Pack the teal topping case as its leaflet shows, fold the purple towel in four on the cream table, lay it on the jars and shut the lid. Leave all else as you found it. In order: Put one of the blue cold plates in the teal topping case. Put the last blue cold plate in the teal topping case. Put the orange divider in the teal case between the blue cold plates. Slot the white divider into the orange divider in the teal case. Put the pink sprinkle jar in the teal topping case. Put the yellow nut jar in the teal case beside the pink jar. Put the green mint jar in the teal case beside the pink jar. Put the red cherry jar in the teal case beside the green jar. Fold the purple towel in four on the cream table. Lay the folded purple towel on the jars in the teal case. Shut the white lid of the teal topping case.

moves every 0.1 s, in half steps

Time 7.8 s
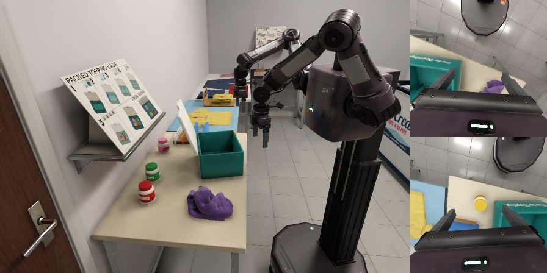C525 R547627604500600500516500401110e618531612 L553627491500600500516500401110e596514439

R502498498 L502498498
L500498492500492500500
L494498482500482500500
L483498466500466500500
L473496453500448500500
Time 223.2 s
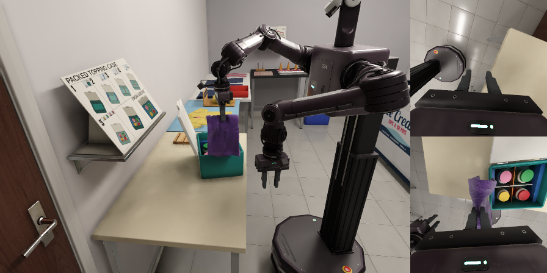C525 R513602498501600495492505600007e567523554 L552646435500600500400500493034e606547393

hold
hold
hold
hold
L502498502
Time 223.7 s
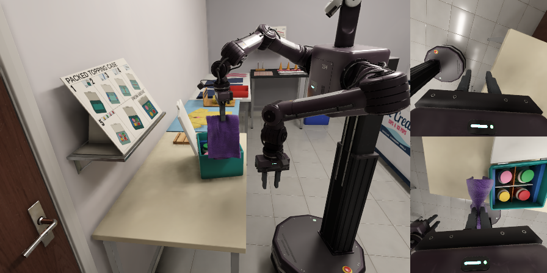C525 R513602498501600495492505600007e567523555 L552646435500600500400500493034e606547393

hold
hold
R503498503
hold
hold
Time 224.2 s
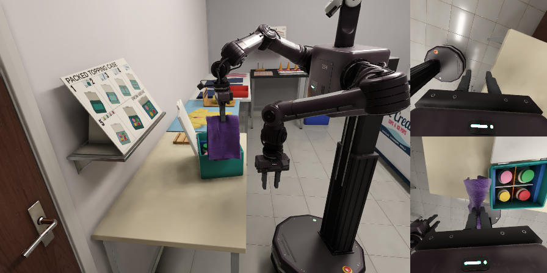C525 R513602497501600495492505600007e567523555 L552646434500600500400500493034e606547393

hold
hold
hold
hold
hold
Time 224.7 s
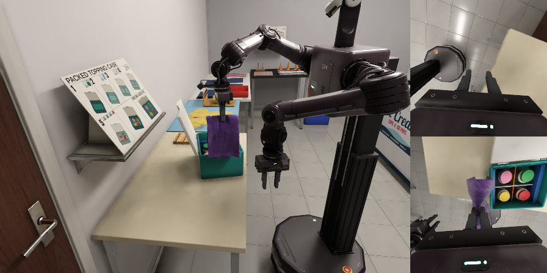C525 R513602497501600495492505600007e567523555 L552646434500600500400500493034e606547393

hold
hold
hold
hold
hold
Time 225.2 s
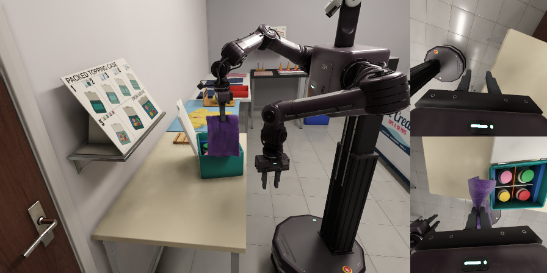C525 R513602497501600495492505600007e567523555 L552646434500600500400500493034e606547393

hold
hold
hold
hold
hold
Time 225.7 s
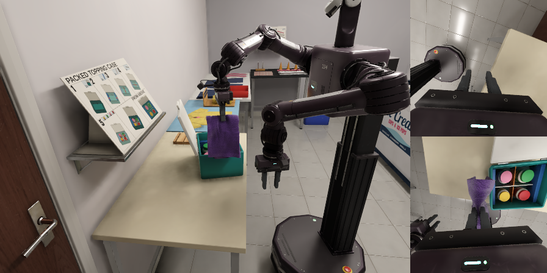C525 R513602497501600495492505600007e567523555 L552646434500600500400500493034e606547393

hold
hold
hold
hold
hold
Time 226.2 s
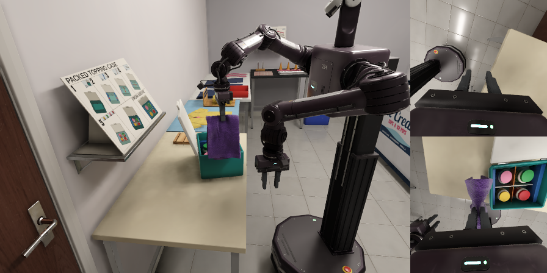C525 R513602497501600495492505600007e567523555 L552646434500600500400500493034e606547393

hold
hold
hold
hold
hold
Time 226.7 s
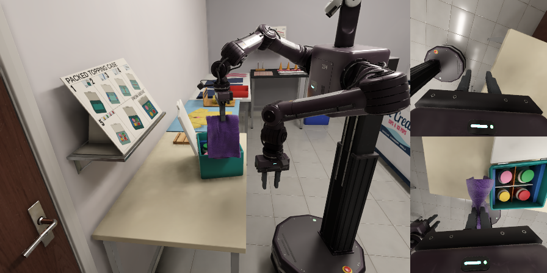C525 R513602497501600495492505600007e567523555 L552646434500600500400500493034e606547393

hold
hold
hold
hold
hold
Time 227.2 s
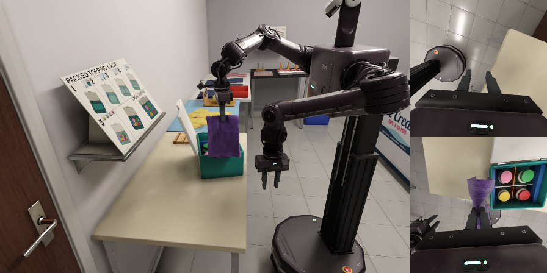C525 R513602497501600495492505600007e567523555 L552646434500600500400500493034e606547393

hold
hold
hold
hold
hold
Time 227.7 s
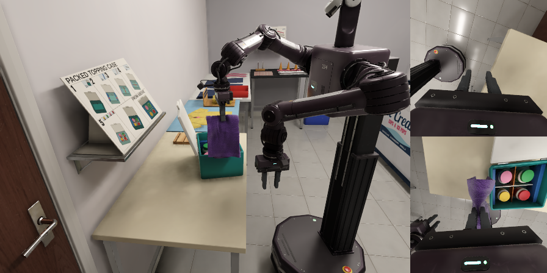C525 R513602497501600495492505600007e567523555 L552646434500600500400500493034e606547393

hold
R503510505
R501524504502498500500
R499546506
R499562506504498501500
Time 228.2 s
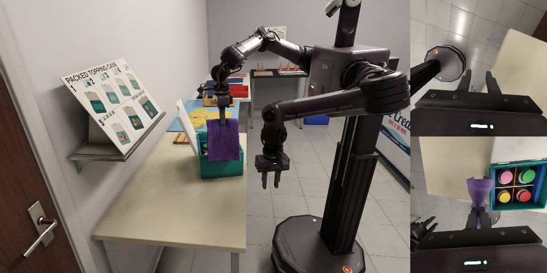C525 R513607498501600496492504600007e566526554 L552646434500600500400500493034e606547393

R499574512504500501500 L502498502
R499576516504500501500
R499576524
R500572531
R499566541498498502500
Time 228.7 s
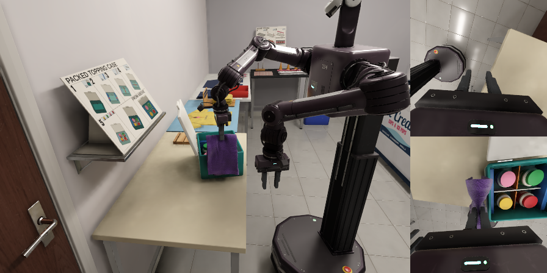C525 R512628502501600498492502600007e562536556 L552646434500600500400500493034e606547393

R500558549492498500500
R500544559486498499500
R497528569482498500500
R498516575480498500500
R498510577478498497500
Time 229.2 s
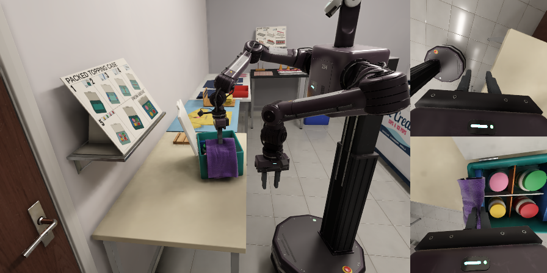C525 R510640518501599486492514599007e559541579 L552646434500600500400500493034e606547393

R496508575480500498500
R497510571484500499500e514508566
R497510561486500499500
R497508551488500499500
R498508549488500499500
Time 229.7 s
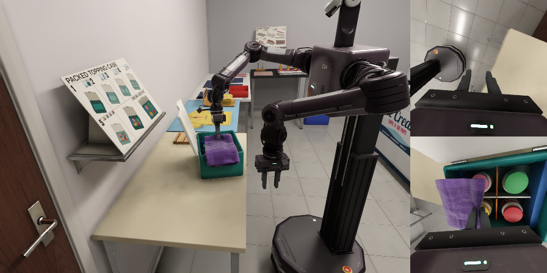C525 R509643536502596472492529596007e563543598 L552646434500600500400500493034e606547393

R500506549488500499500
R500504549488500499500
R500502547490500500500
R500502547490500500500
R498502547492500500500
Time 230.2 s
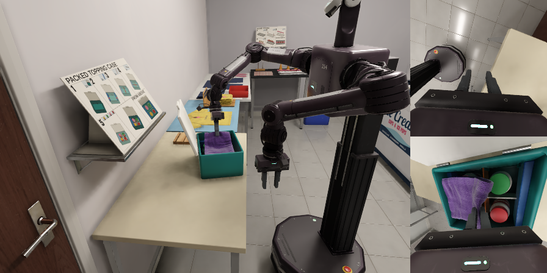C525 R508644549503593463493537592007e568546609 L552646435500600500400500493034e606547393

R498506547e508518518
R498510547
R498518547506500499500
R499526543512500501500
R499534533514500501500e489520485
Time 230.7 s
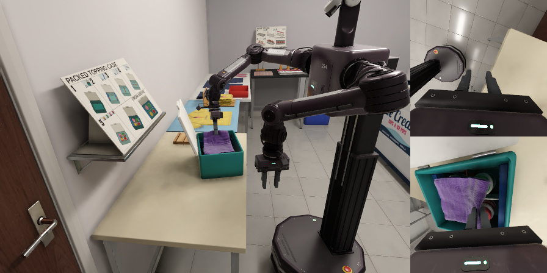C525 R507649562503594466493534594007e570548612 L552646435500600500400500493034e606547393

R502540521512500501500e487526483
R502536509508500502500e489524485
R502526502504500501523
R504514501502500500500
hold
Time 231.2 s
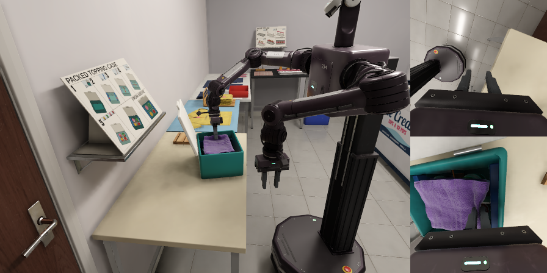C525 R507657564502596472493528596007e568553610 L552646435500600500400500493034e606547393

hold
R502498500
hold
hold
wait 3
R502496500
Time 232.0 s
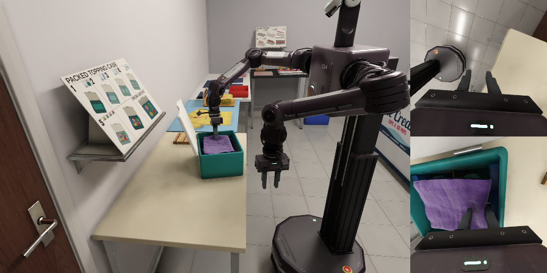C525 R507657564502596472493528596030e568553610 L552646435500600500400500493034e606547393

hold
hold
hold
R502486502
R501472506
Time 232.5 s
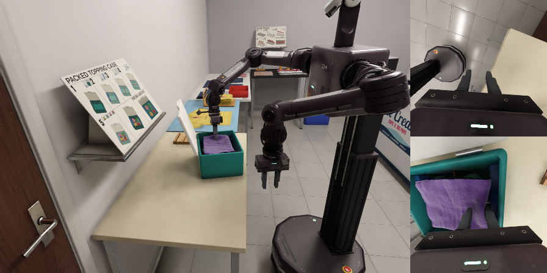C525 R507655564502596472493528596030e568552610 L552646435500600500400500493034e606547393

R500458510
R499446512500502500512
R490438506500510500500
R482434496500518500500
R466422485500532500500
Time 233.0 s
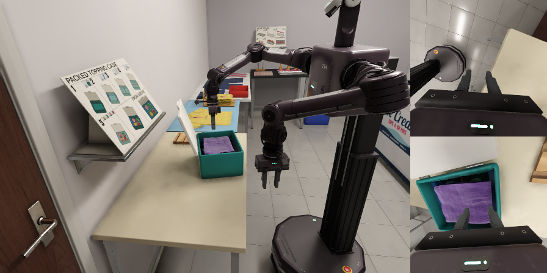C525 R503639565499596472503528596042e570546612 L552646435500600500400500493034e606547393

R452412475498544500500
R447406468498550500500
R448404466498552502500
R450406467498552502500
R451410469498552502500
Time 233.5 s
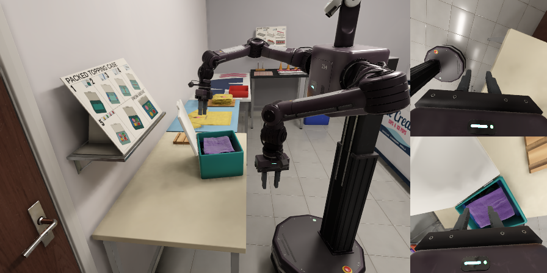C525 R488614557485595474547530583042e568539606 L552646435500600500400500493034e606547393

R454416468498550502500
R454420468498550502500
R456428468500552502500
R458438468500552502500
R462450469500550502500e484480411
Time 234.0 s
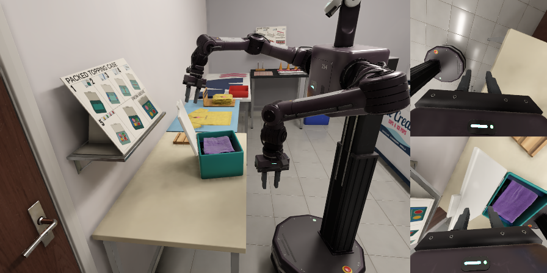C525 R475595548473595483580532551042e564533590 L552646434500600500400500493034e606547393

R463462474500550502500e488484401
R463472474499552504500e489500391
R466484476500550502500e492520377
R476492480500540502500e497530383
R483492484499530504500e501534408
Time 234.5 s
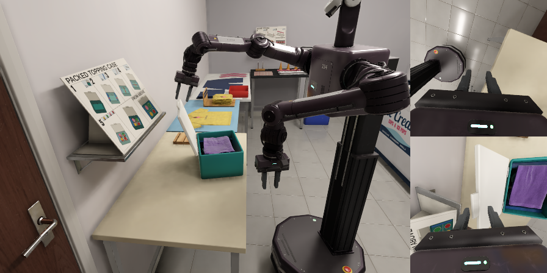C525 R465589540467594496594533513042e562533562 L552646434500600500400500493034e606547393

R495494495499518504500e503524449
R503498503e501510484
Re500502500
R509500508500500500500
hold
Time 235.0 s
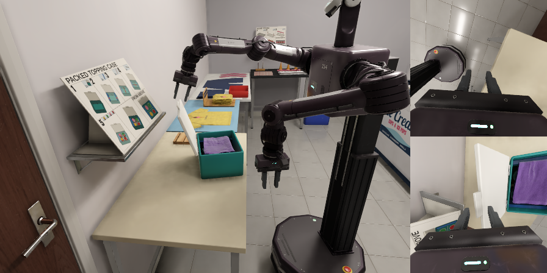C525 R464588540466594497594534507042e562535556 L552646435500600500400500493034e606547393

hold
hold
hold
R507510506500500500496
R503522507
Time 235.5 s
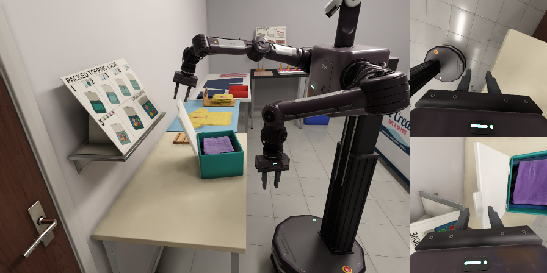C525 R463590540466594497594534508042e562535556 L552646434500600500400500493034e606547393

R499538506
R495546505
R497540505500500502500
R503528507
R514516509498502502500e496496528
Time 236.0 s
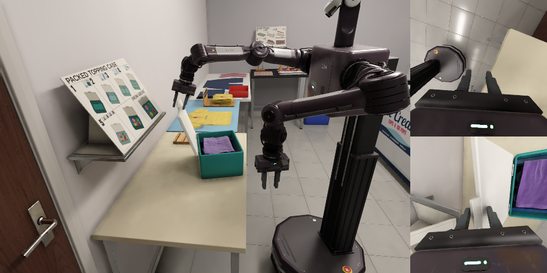C525 R461599540466594498594534508038e561541556 L552646434500600500400500493034e606547393

R529500508500502502500e496478556
R543484507499500504500e500464586
R550482507499498504500
R552486507499498506500
R560490505501500506500
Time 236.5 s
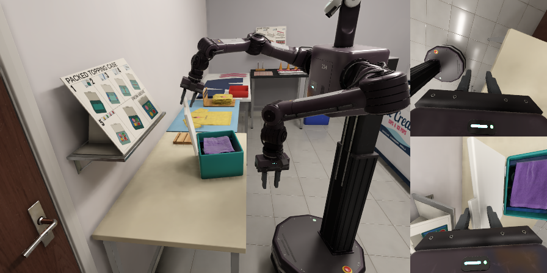C525 R472596542461592497592539507038e562532580 L552646435500600500400500493034e606547393

R575492504501500506500
R587496506498500508492
R591502507498498510500
R590510509498498510500e528500567
R590516509500500508500
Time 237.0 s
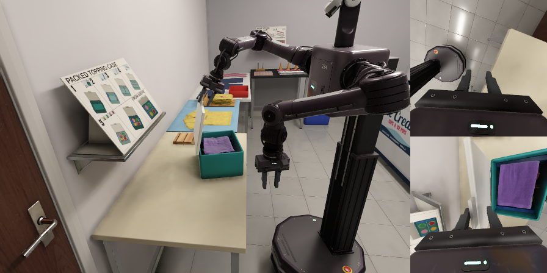C525 R494597543453588496588547506034e570530604 L552646435500600500400500493034e606547393

R587524506500500508500
R583532505498500508500
R580538507498500508500
R578544507500498510500
R574550508500498510500e511518523
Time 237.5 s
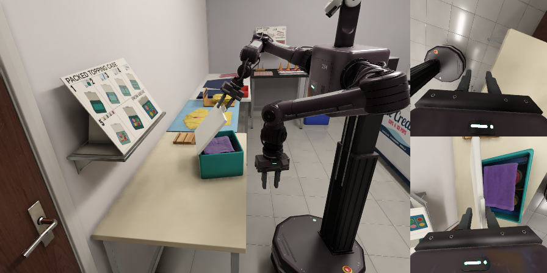C525 R516607545445583496583556507030e576534616 L552646434500600500400500493034e606547393

R568556506500500508500e505518515
R562560505500500508500e498524508
R558566504498500510500e495530505
R552570505498500510500
R546572506500500510500
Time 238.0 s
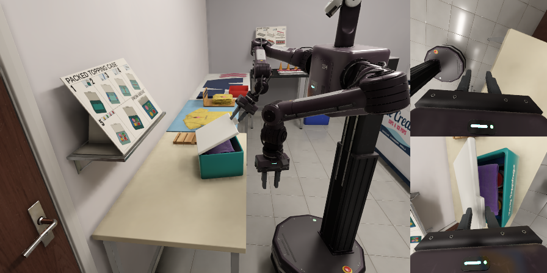C525 R532625546437578495577563506030e576541619 L552646434500600500400500493034e606547393

R538570504500500508500
R530564502498500508500
R522554503498500508500e490530498
R516542503
R510536502501500504500
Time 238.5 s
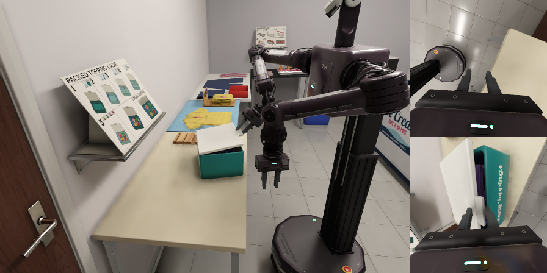C525 R538641547432574495573568505030e574550618 L552646435500600500400500493034e606547393

R508534502499500504500
R506528501499500504500
R506520501
R504516499500500502500
R504516499
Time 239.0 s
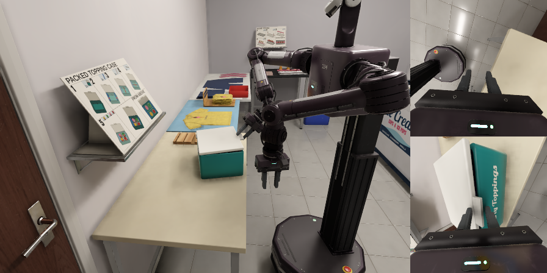C525 R538647547430571495571570505030e573554617 L552646435500600500400500493034e606547393

R504518499500498502500
R506522501
R506524501500500498500e499510496
R503522503e502516500
R503520503e498512500
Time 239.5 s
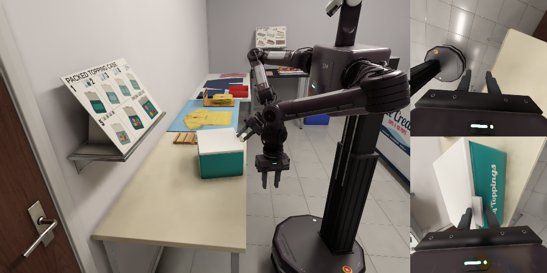C525 R539649546427569495568573505032e572554616 L553646434500600500400500493034e606547393

R503520503e498510500
Re500508500
hold
hold
R505514503500498492508
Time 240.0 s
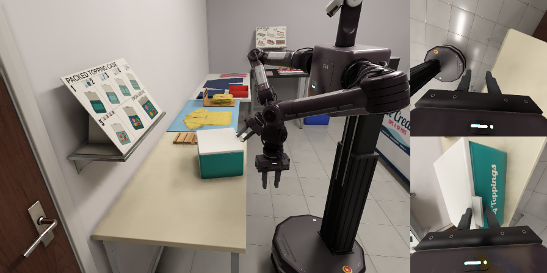C525 R539650546427568495568573505032e572555616 L552646434500600500400500493034e606547394

R507504504
R518492504
R530480504501500494539
R534464503501500496500
R534456503500500492500
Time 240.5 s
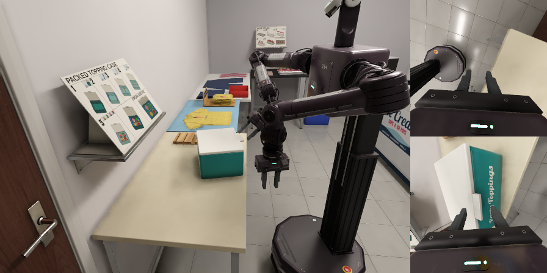C525 R544644547430572494571570506063e576559621 L552646434500600500400500493034e606547393

R524448501501500486500e497508497
R514440503502500480500e480458479
R508436502503500476500e484422480
R508438502504502474500e498412489
R508448502503502478500e504428493
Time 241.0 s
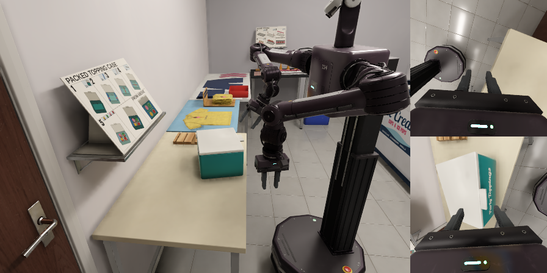C525 R547628547446584496584554506070e575548619 L552646434500600500400500493034e606547393

R508466502501500486500e508454500
R506484501e505474497
R502494502500500498500e501484494
R500498500e499492496
hold
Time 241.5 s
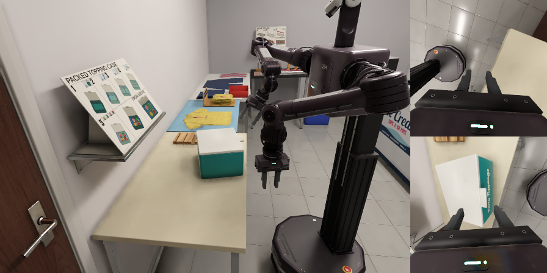C525 R548625547450587496586550507070e576540619 L552646435500600500400500493034e606547393

hold
hold
hold
hold
hold
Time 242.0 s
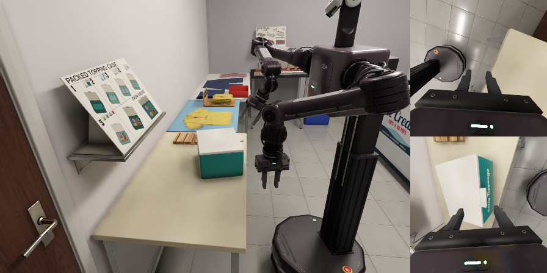C525 R548625547450587496586550507070e576540619 L552646435500600500400500493034e606547393

hold
hold
hold
hold
hold
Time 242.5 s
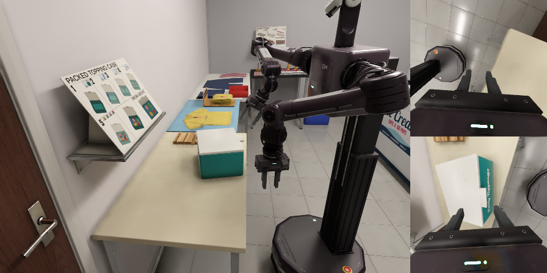C525 R548625547450587496586550507070e576540619 L552646434500600500400500493034e606547393

done
